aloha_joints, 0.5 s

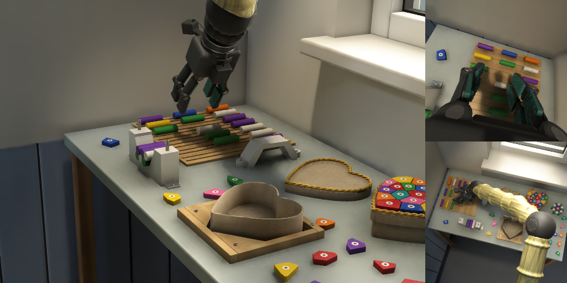R joints 117 23 36 88 -22 -25 125, 888 -52 890, 23 52 -82, 92 -39 1, 58. Torso joints 615. Camera -123 -899 1295, 73 58 -35, 63 -78 1
[2.037, 0.406, 0.627, 1.533, -0.383, -0.440, 2.190, 0.52, 0.615]

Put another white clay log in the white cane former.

[1.944, 0.378, 0.668, 1.408, -0.389, -0.469, 2.163, 0.52, 0.615]
